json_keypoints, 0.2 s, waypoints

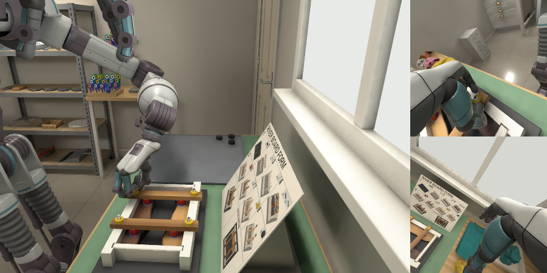R 498 -461 532, 0 0 -100, 100 0 0, 119, tips 21 -14 152, 30 130 154, 6 130 155. L 441 -115 76, 0 -1 -100, 50 87 -1, 15, tips 24 -33 133, 26 -83 135, 9 -55 93. Base. Camera 699 -873 561, -5 93 -36, 100 5 -1
{"right": {"points": [497.5, -461.5, 652.3, 428.1, -461.3, 532.3, 567.1, -461.5, 532.4], "thumb": [21.3, -13.6, 151.9], "index": [29.9, 129.6, 153.6], "middle": [5.7, 130.3, 154.5]}, "left": {"points": [441.2, -114.5, 196.3, 450.1, -100.1, 76.2, 432.6, -130.7, 76.4], "thumb": [24.1, -33.0, 133.5], "index": [25.6, -83.0, 135.3], "middle": [8.6, -54.5, 92.5]}, "base": [0.0, 0.0, 0.000]}

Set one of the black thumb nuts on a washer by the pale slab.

{"right": {"points": [497.5, -461.5, 652.7, 428.0, -461.6, 532.7, 567.0, -461.6, 532.7], "thumb": [21.2, -13.5, 151.9]}, "left": {"points": [440.9, -114.9, 214.1, 450.2, -100.1, 94.1, 432.4, -130.5, 94.1], "thumb": [24.2, -32.2, 133.5], "index": [25.6, -83.6, 135.3], "middle": [8.6, -54.8, 92.2]}, "base": [0.1, 0.2, 0.000]}
